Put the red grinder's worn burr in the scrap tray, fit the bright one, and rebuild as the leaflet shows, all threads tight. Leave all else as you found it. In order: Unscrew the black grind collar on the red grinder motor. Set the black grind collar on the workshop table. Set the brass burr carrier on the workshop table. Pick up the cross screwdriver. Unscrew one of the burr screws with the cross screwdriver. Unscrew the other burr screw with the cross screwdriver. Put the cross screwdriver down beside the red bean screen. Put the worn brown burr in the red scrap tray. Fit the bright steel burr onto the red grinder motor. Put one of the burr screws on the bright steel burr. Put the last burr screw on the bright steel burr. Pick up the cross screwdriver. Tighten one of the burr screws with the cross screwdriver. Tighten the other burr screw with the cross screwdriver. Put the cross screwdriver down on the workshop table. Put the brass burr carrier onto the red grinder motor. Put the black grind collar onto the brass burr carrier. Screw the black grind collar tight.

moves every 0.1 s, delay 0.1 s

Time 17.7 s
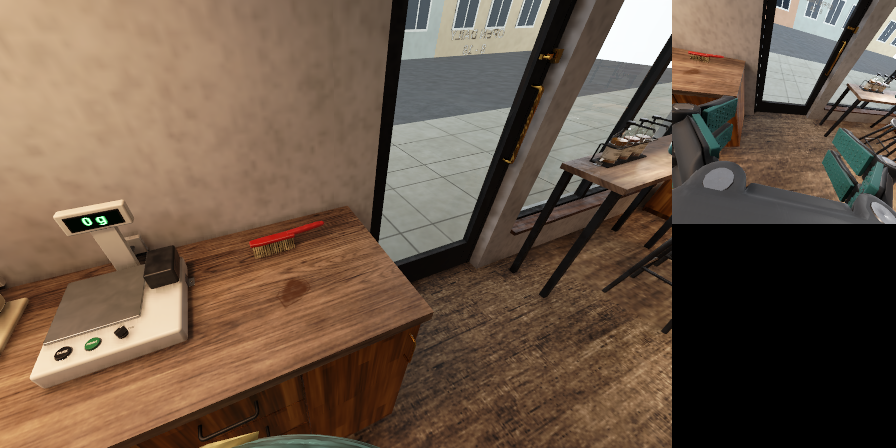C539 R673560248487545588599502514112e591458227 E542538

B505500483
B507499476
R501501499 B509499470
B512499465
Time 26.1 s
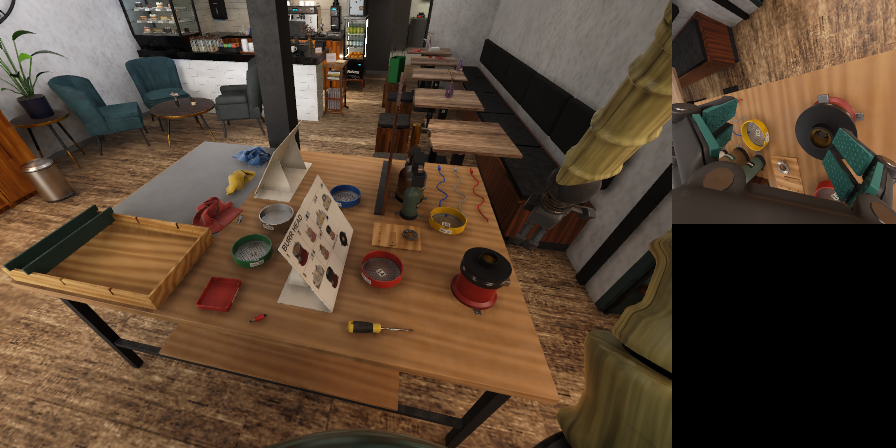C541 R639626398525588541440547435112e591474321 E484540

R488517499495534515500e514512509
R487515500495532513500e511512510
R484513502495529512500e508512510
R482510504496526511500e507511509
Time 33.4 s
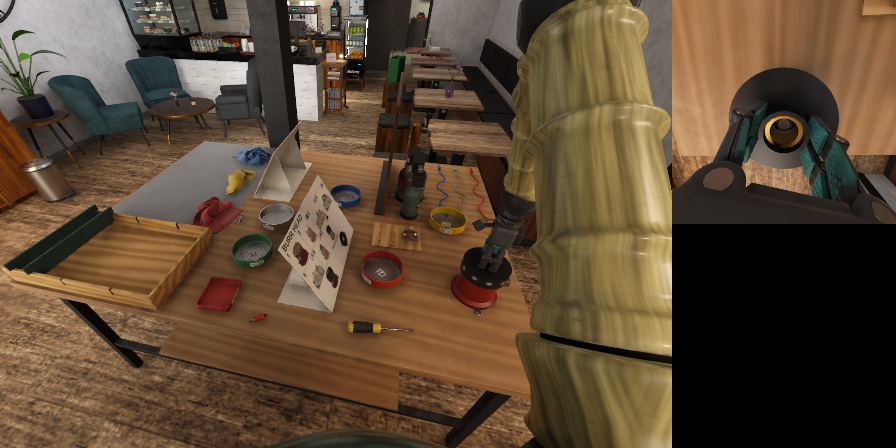C541 R623661400501600500549500587054e574502354 E484540

R499498500500448501500
R499498500500447500500
R500498500500447500500
R500498500500448500500
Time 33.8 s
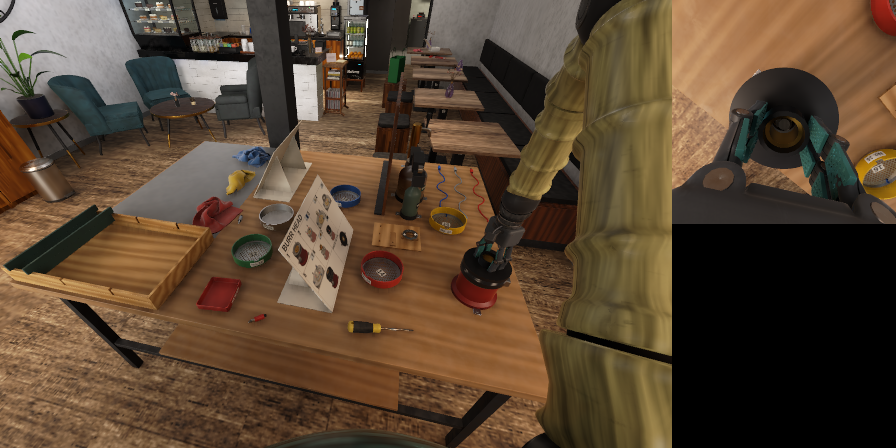C541 R623661400500600500471500596054e588499348 E484540

R500498500500448500500
R500498500500447500500
R500498500500447500500
R500498500500447501500
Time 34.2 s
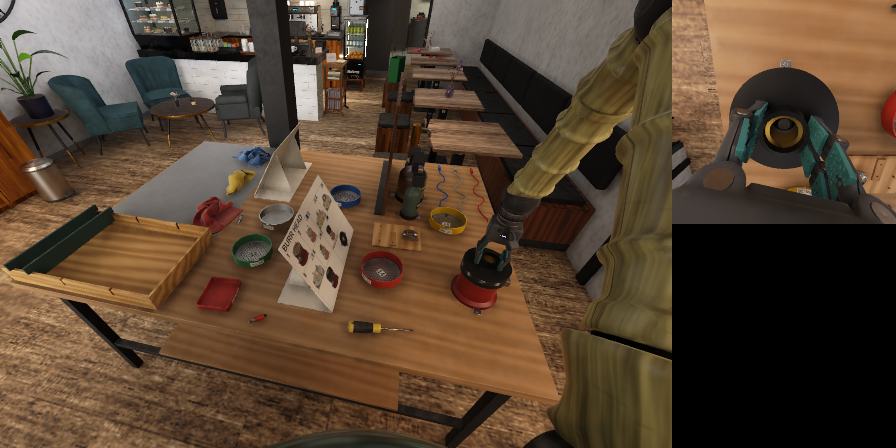C541 R623661400501600499407501536054e602499342 E484540

R500498500500447501500
R500498500501448501500
R500498500501448501500
R500497500500448500500e539512479
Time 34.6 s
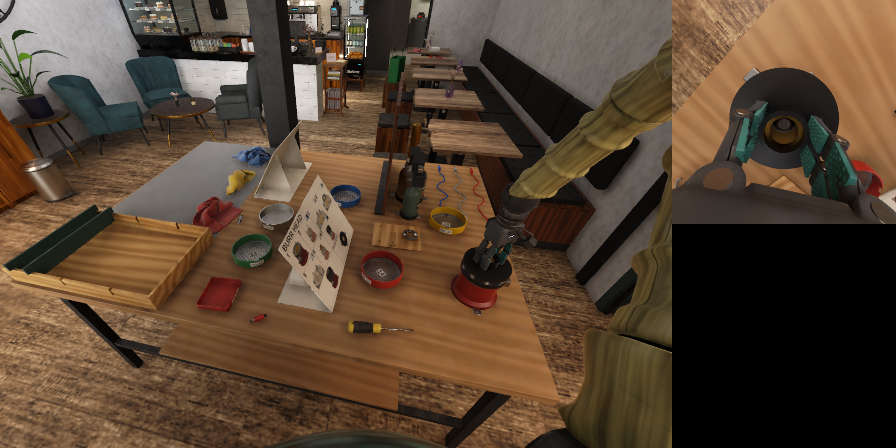C541 R623661400501600500410501457054e615501336 E484540

R500497501500447500500
R500497501500447501500
R501497501500448501500
R501497501500448500500
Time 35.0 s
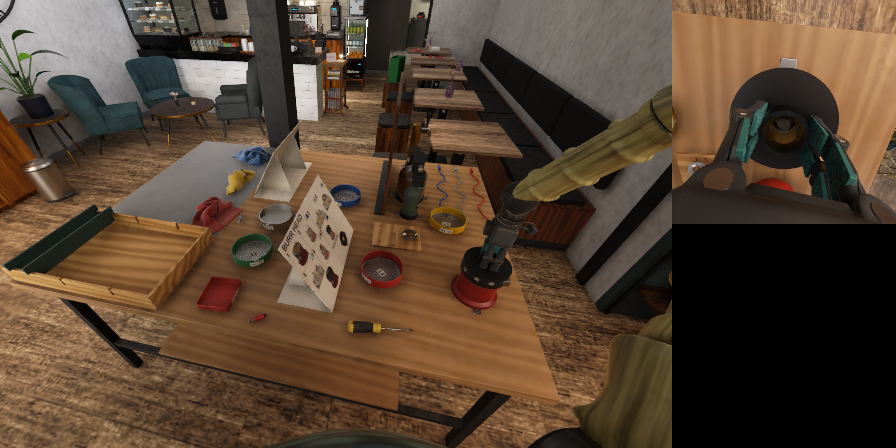C541 R623660400501600500469500405054e631507327 E484540

R500497501500448500500
R500497501500448500500
R501497501500448500500e529523483
R501497501500447500500
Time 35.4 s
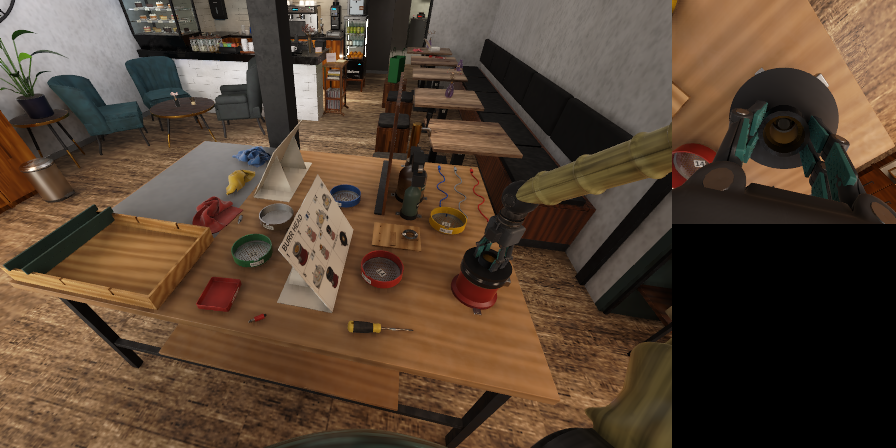C541 R623660400500600500546500411054e644515320 E484540

R501497501501447500500e524523484
R501497501501447500500
R501497501501451500500e519520486
R501497501501470500500
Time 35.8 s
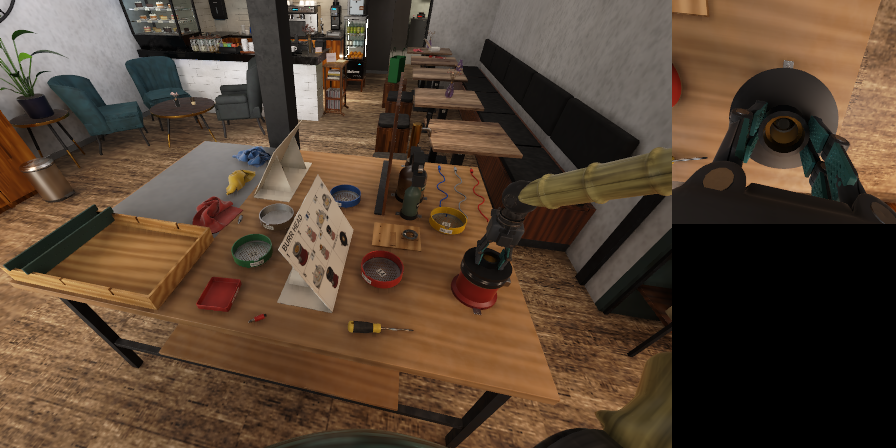C541 R623660400500600500593500463054e655525314 E484540

hold
R501497501500499500500
hold
hold
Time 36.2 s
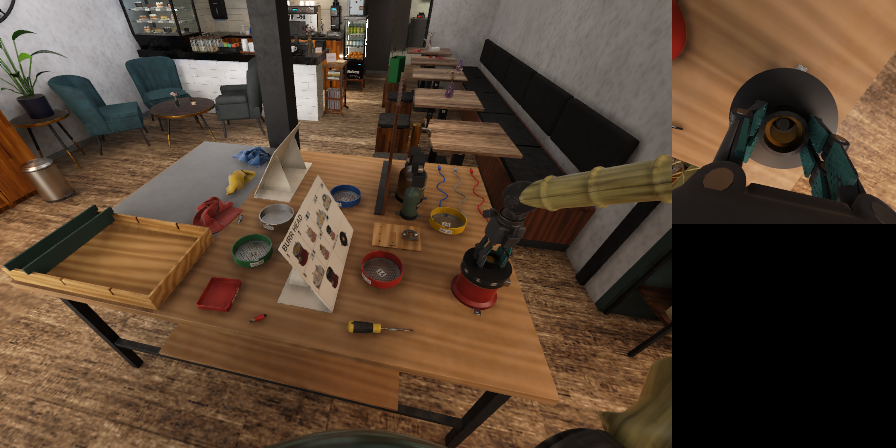C541 R623661400500600500600500500054e658529312 E484540

R501497501501501500514
R501497501501501500512
R501498500
hold
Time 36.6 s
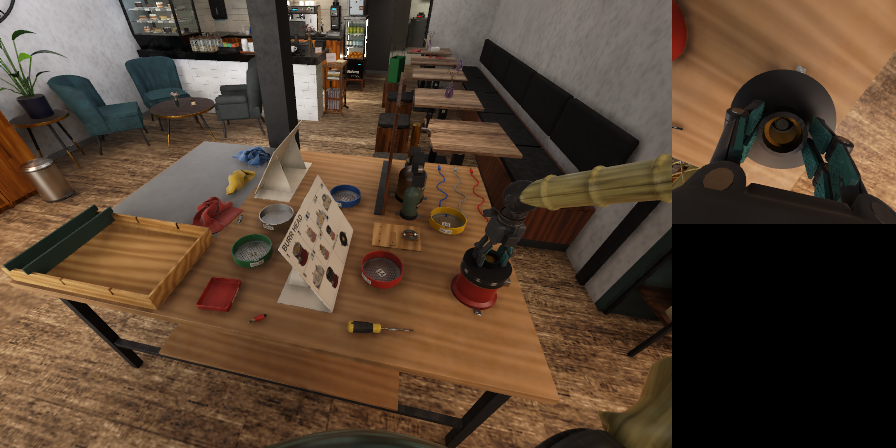C541 R623660401500600501600500500067e658528312 E484540

R499500499500504500500
R499499499500523500500e493492505
R499499499499543500500
R498499499500552500500e482480512
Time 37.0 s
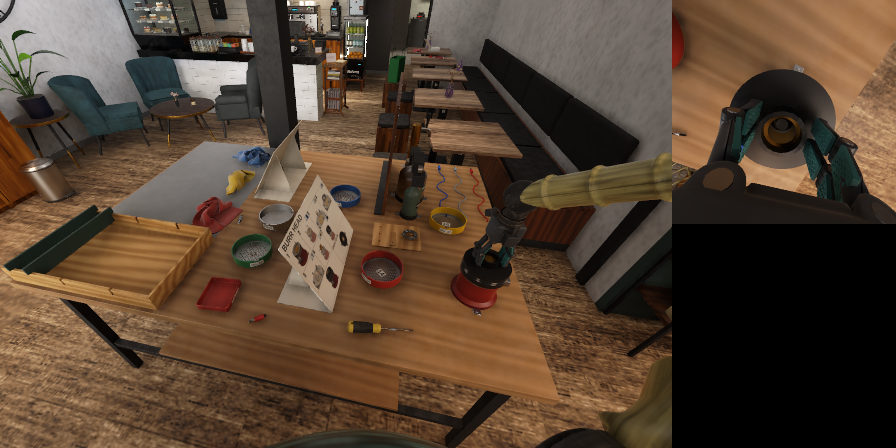C541 R623660401500600501600500493066e657527313 E484540

R498499500500553500500
R499499499500553501500
R499498499500553501500
R499499499500554500500e472478516
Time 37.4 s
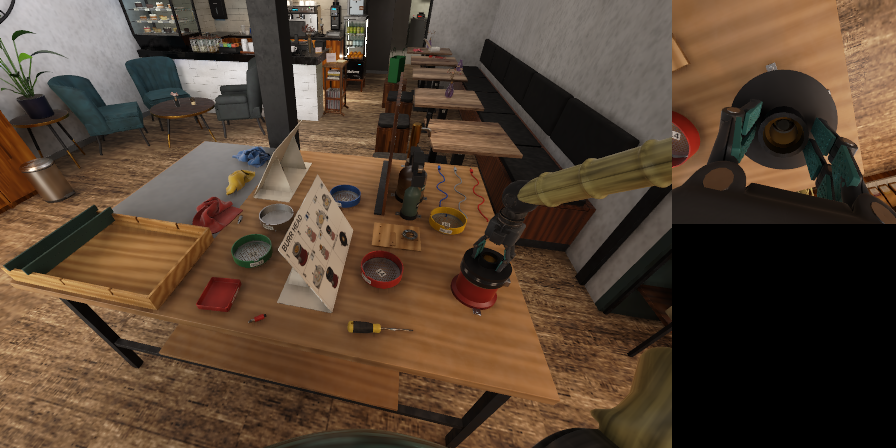C541 R623660401500600500559500419066e648518318 E484540

R499500500500553500500
R499499500500553500500
R499499500500553500500
R499499499500553500500
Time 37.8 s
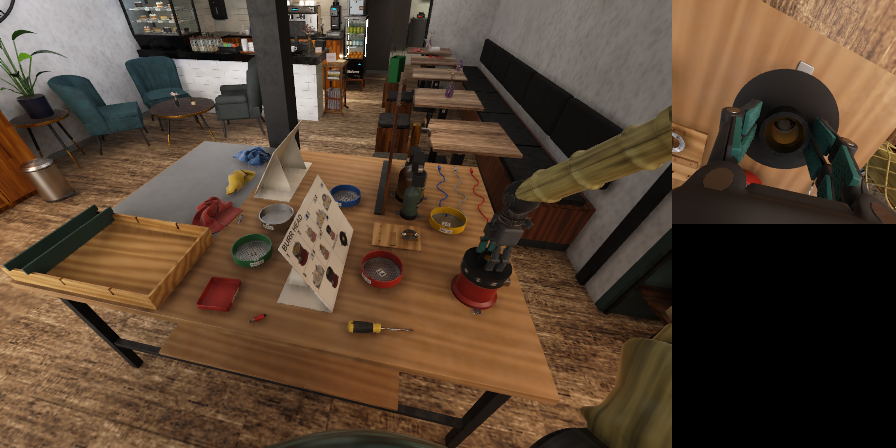C541 R623660401500600500493500400066e635508326 E484540

R499499499500553500500e470486516
R499499500500553500500
R500500499500553500500
R499499500500553500500
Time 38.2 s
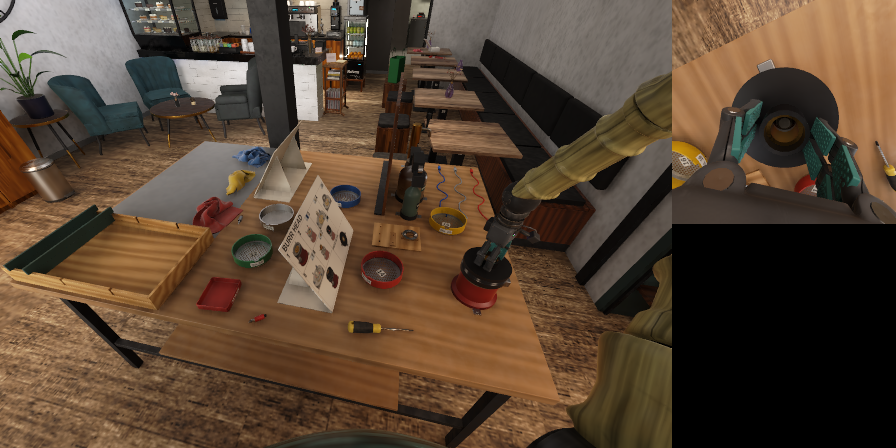C541 R623660401500600500417500445066e621502333 E484540

R498499500500553500500
R499499499500553500500
R500499499500552500500
R500500499500552500500
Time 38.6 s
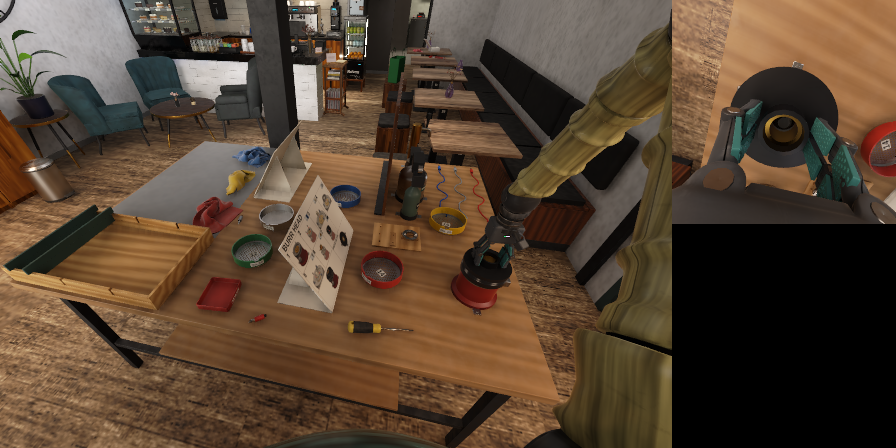C541 R623660401500600500401500513066e606499340 E484540

R499500500500553500500
R499499500500553500500
R499499500500553500500
R499500499500553500500
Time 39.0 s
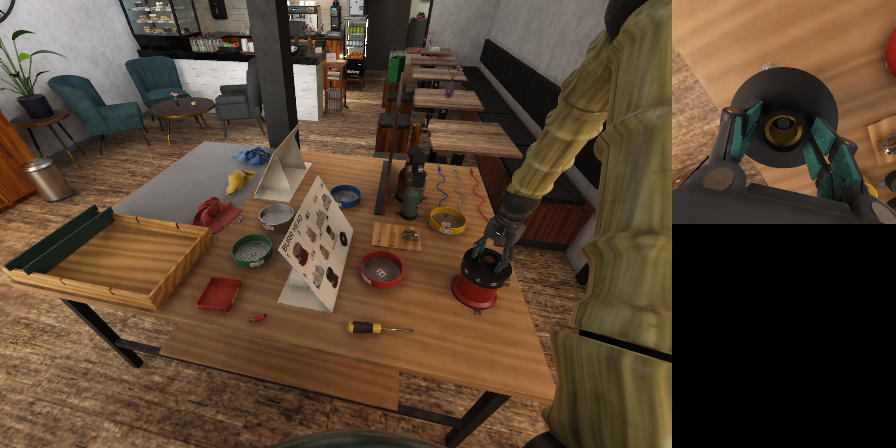C541 R623660401500600500440500580066e592499346 E484540

R500500499500553500500
R499499499500553500500
R499499499500552500500e470507512
R499499500500552500500
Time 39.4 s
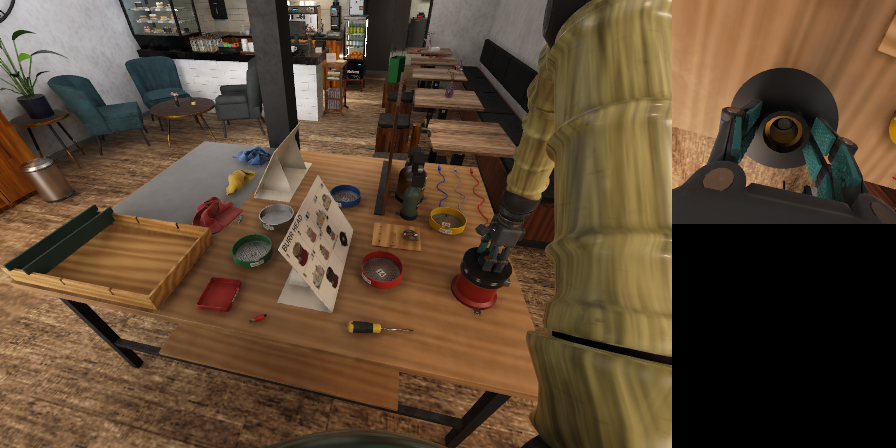C541 R623660401500600500517500599066e577501353 E484540

R500500499500553500500
R500500500500553500500
R499500500500553500500
R499500499500553500500
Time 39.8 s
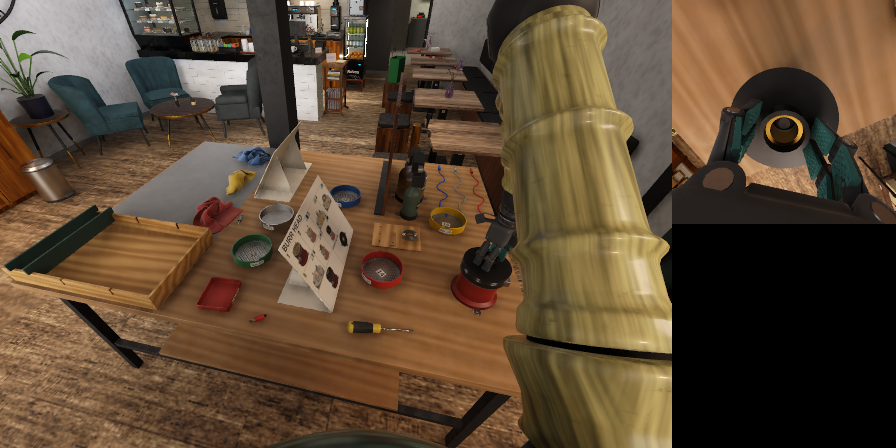C541 R623660401500600500588500547066e563507358 E484540

R499500499500549500500
R499500500500530500500
R500500500500510500500
hold
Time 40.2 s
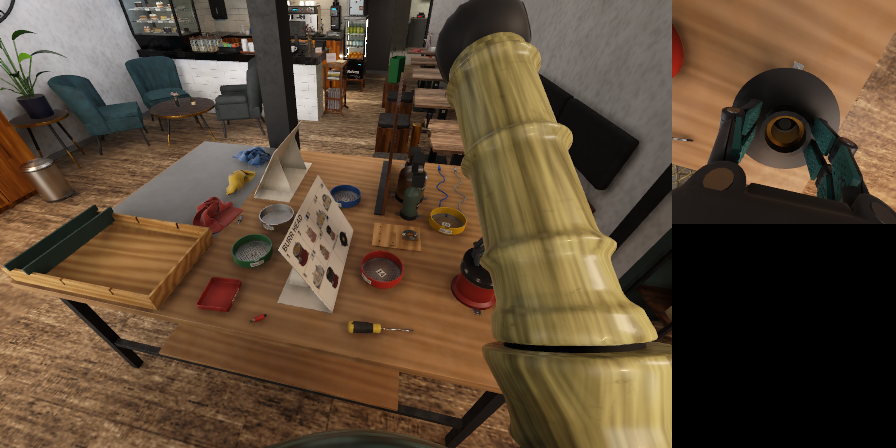C541 R623660401500600500599500483066e551513362 E484540

hold
R499499499500500500460
R499499499500500499460
R500499500500500499460
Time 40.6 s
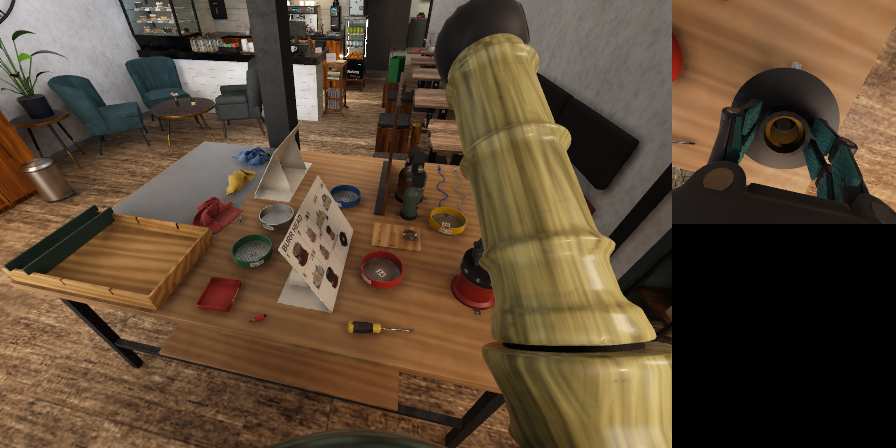C541 R623660401499600500598501482063e551513362 E484540

R499499500500499500490
R499499500500496500490
R499499500500478500490
R499499500500458500500
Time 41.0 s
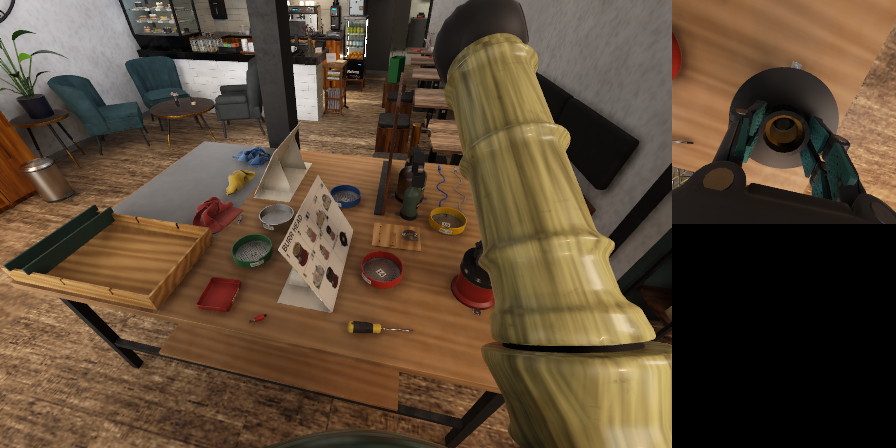C541 R623660400500600500599500484055e551513362 E484540

R499499500500448501500
R499499500500446501500
R498499500500446501500
R498499500500447502500
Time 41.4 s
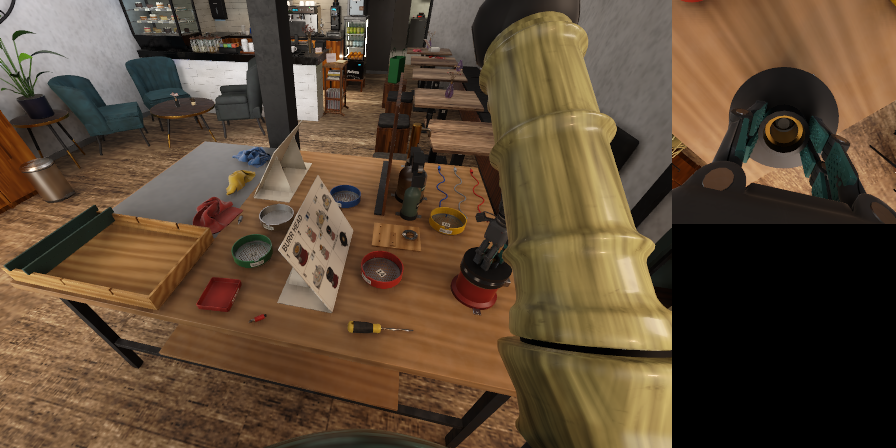C541 R623660401501600500585499553055e563506358 E484540

R498498500500447502500
R499498500500447501500
R499498500500447501500
R499498500500447501500
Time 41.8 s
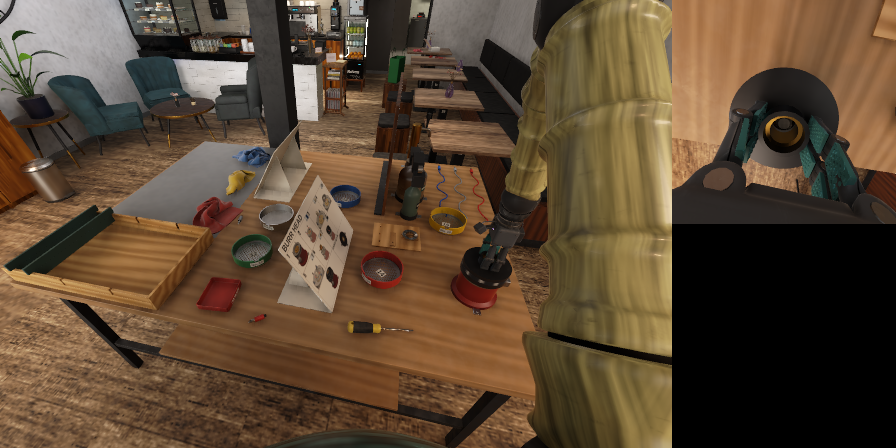C541 R623660400501600500530500595054e578501352 E484540

R498498500500447501500
R499498500500448501500
R498498500500448500500
R498498500501447500500
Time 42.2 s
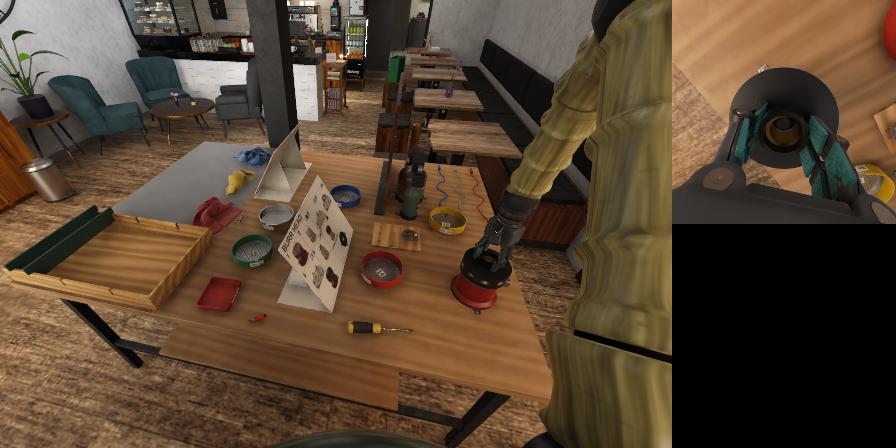C541 R623660400500600499452501588054e592499346 E484540

R499498500501447501500
R499498499500447501500
R499498499500448501500
R499498500500447501500
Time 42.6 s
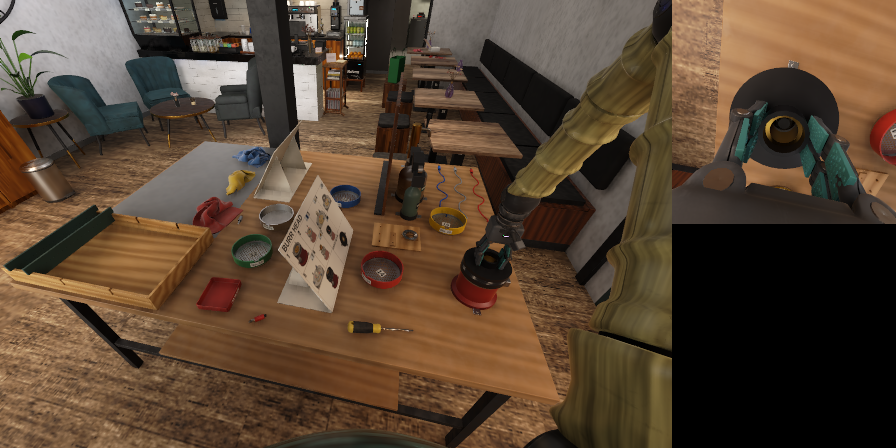C541 R623660400501600500403501526054e605499340 E484540

R499498500500447501500
R499498500500448501500e541511478
R499498500500448501500
R499497500500447501500
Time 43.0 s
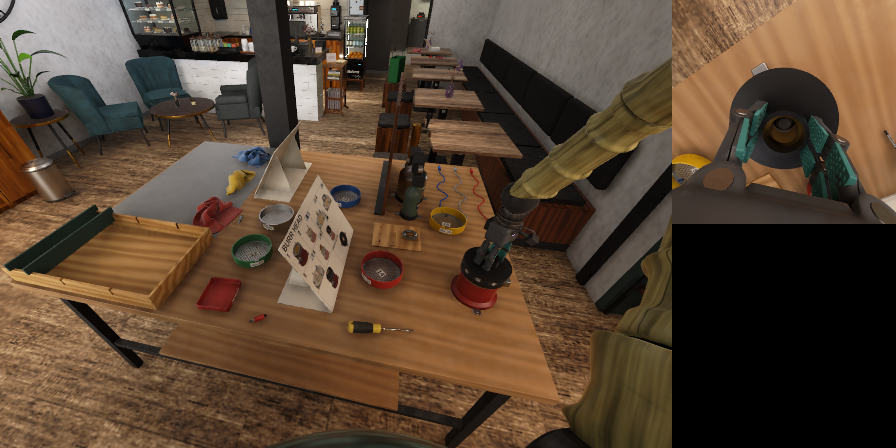C541 R623660400501600500420501440054e620502333 E484540

R499497500500448501500
R499497500500448501500
R499497500500448501500
R499497500500448501500
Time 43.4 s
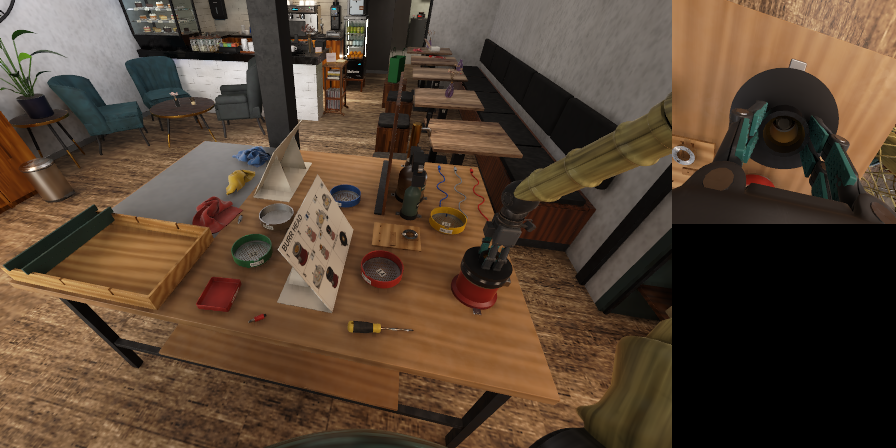C541 R623660400501600500478500402054e635508325 E484540

R499497500500447500500e533524481
R499497500500447500500
R499497500500447500500
R499497500500448500500e523523485
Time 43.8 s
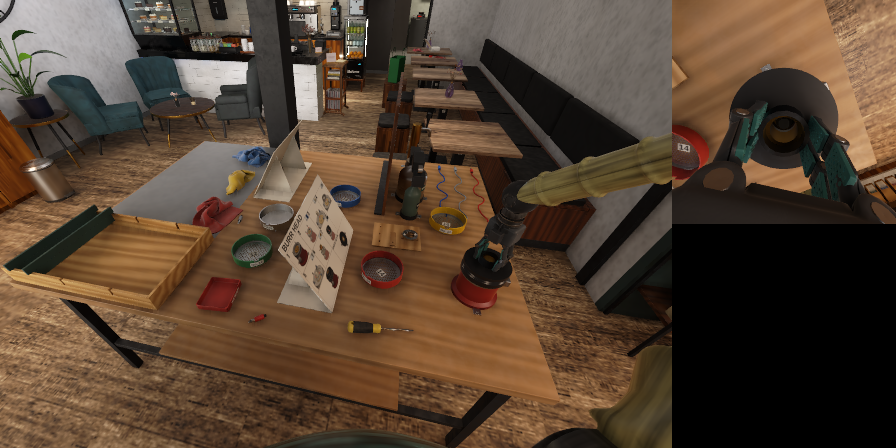C541 R623660400501600500556499417054e648518318 E484540

R499497500500448500500
R499497500500451500500
R499498500500469501500e512513491
hold
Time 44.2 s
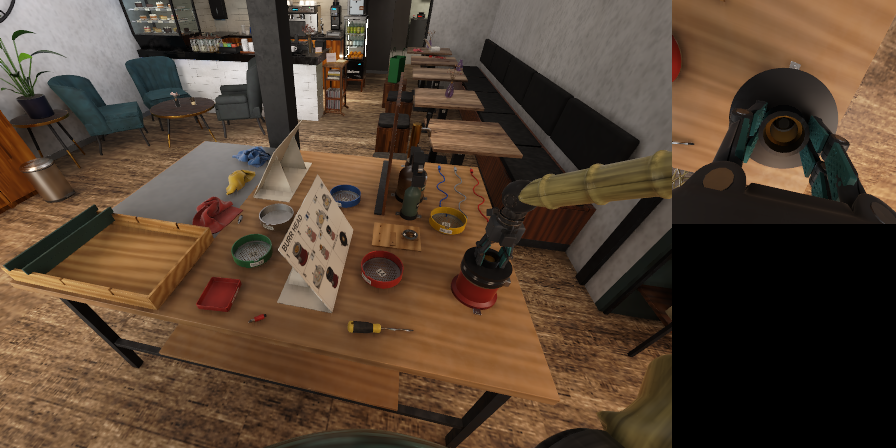C541 R622660400501600500598499482054e656527313 E484540

hold
hold
R499498499500500500515
R499498499500501500512
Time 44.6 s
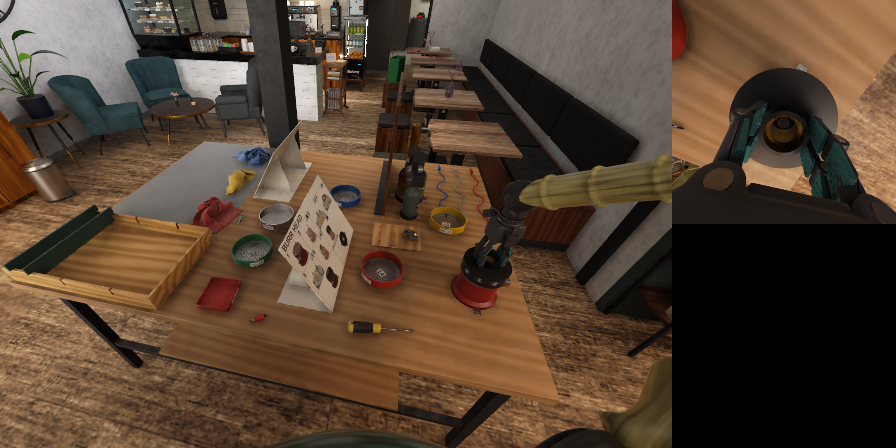C541 R622660400500600500600500500054e658529312 E484540

hold
hold
R500500499500512501500
R500500500500533501500e492489505
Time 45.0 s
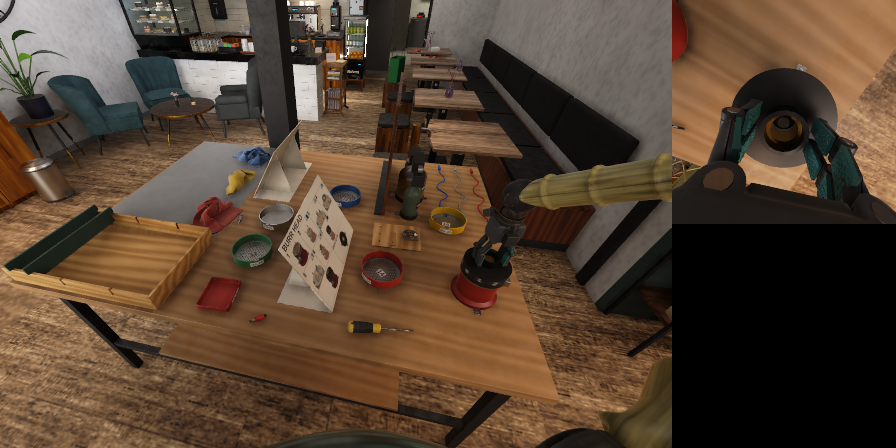C541 R622660400500600500600500499066e658528312 E484540

R499499500500548500500e485482510
R498499499500553500500
R498498499500553500500e478477513
R498498499500553499500e476478514
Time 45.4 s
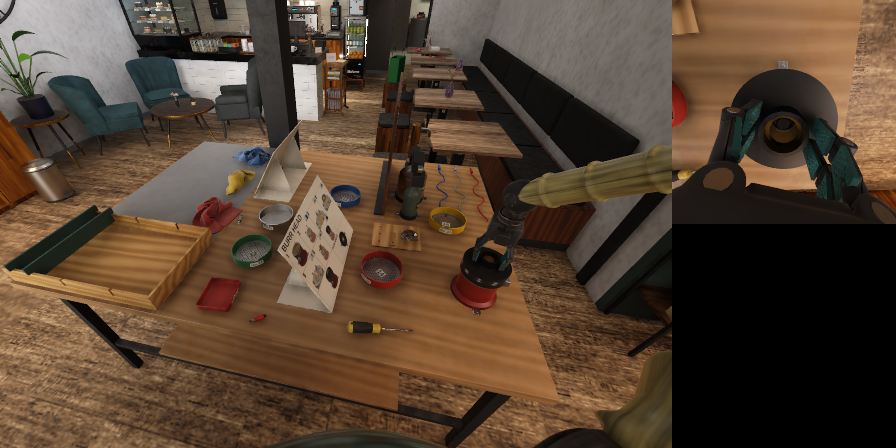C541 R622660400500600500580500440066e651521315 E484540

R498499499500554499500
R499499500500554500500
R499499500500553500500
R500499500500553500500
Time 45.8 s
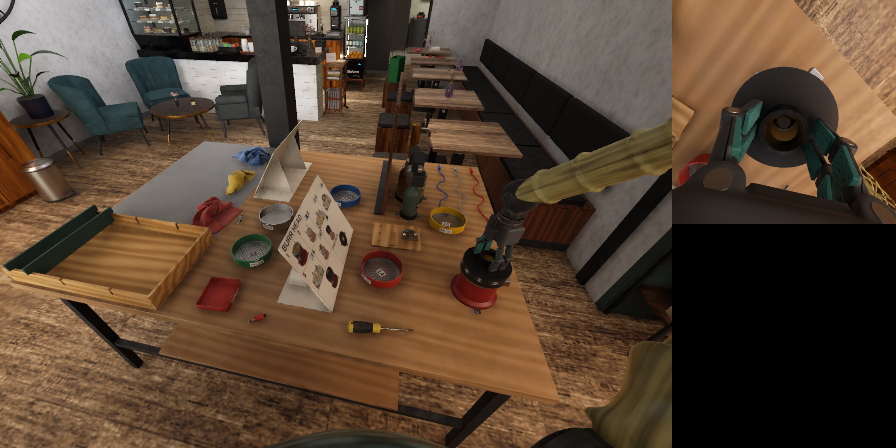C541 R622659400500600500512500401066e640511322 E484540

R501500500500553500500e471484516
R500500500501552500500
R499500499500552500500
R498498499500553500500
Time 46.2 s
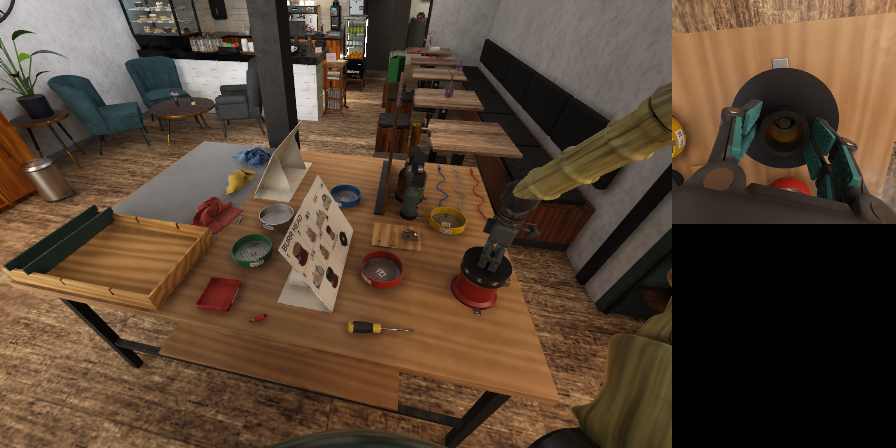C541 R623660400500600500437500422066e626504330 E484540

R499499500500553500500
R500499500500553500500
R499500500500553500500
R499500499500553500500
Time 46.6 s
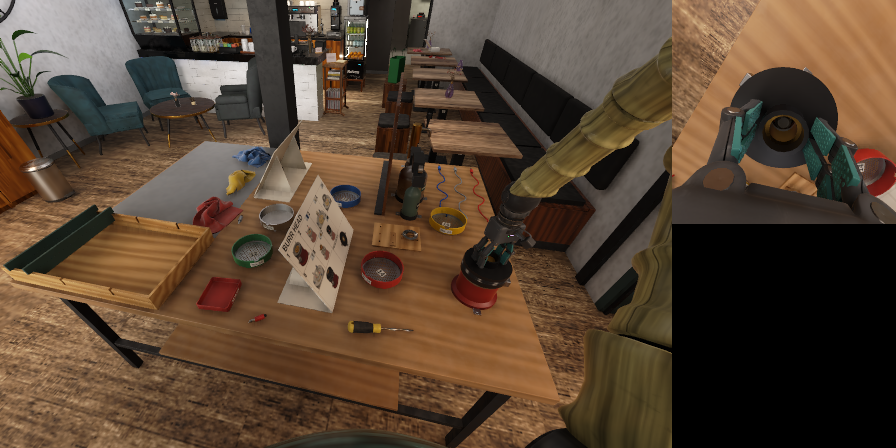C541 R623660401500600499400500492066e612500337 E484540

R499499499500553500500
R499499499500553500500
R500499500500553500500
R500500500500553500500
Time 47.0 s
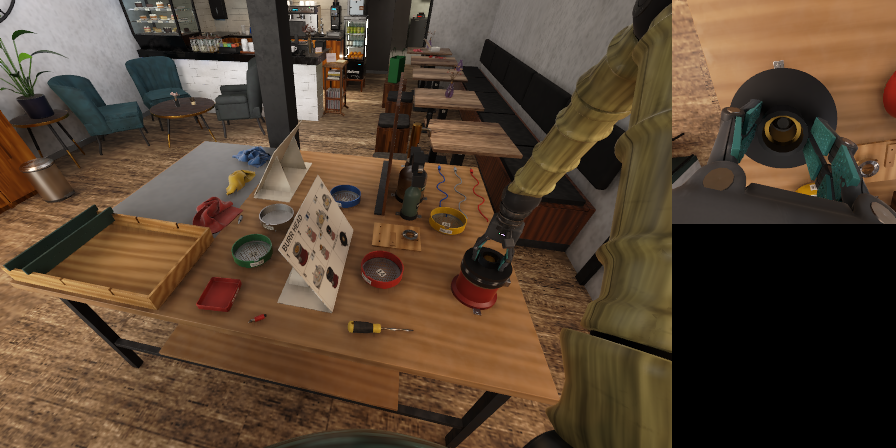C541 R623660400500600499426500567066e597498344 E484540

R500500500500553500500e472502512
R499500499500553500500
R499499499500553500500
R499499499500553500500
